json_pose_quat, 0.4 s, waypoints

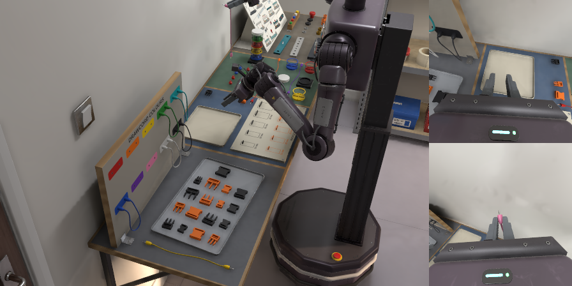R 579 -216 395, 83 36 -42, 40 -92 -1, 9. L 468 169 166, 68 4 -73, 6 -100 0, 24. Base. Camera -39 1738 1276, 26 -74 -63, -94 -33 0
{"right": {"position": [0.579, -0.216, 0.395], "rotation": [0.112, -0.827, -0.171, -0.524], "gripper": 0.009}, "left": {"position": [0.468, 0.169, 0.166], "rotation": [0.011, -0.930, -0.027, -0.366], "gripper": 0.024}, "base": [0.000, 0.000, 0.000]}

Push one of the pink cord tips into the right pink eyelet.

{"right": {"position": [0.578, -0.216, 0.395], "gripper": 0.000}, "left": {"rotation": [0.010, -0.930, -0.027, -0.366]}, "base": [-0.015, 0.071, -0.002]}
